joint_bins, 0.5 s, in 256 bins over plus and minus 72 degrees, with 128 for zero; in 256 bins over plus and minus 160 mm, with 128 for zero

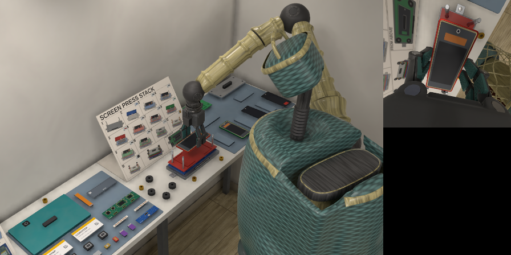R joints 124 20 55 119 111 58 154, 581 34 118, 0 -1 -100, -95 -32 1, 71. Torso joints 643. Base. Camera -717 854 1306, 68 -43 -59, -52 -85 1

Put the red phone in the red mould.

122 124 124 128 120 122 135 134 129 128 128 128
